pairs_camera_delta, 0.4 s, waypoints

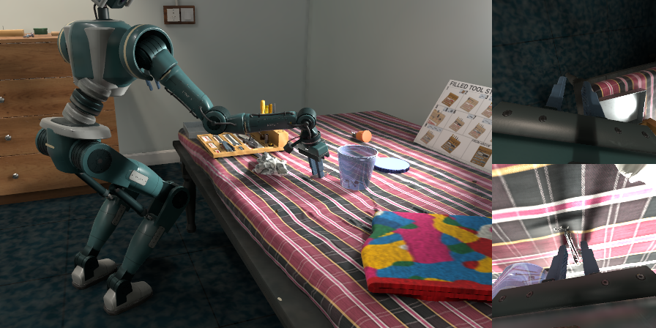R 250 30 1544, 25 85 47, -50 -30 81, 23. L -447 -377 2178, 23 79 57, 97 -18 -14, 28. Base. Camera 575, 0 -94 -34

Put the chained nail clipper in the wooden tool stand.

R: position x=+0 y=+2 z=+1 rotation rx=-0.1 ry=+0.2 rz=-0.1 | L: position x=+0 y=+0 z=+0 rotation rx=-0.4 ry=+0.0 rz=+0.1 | base forward=+0 left=+0 turn_left=+0.0
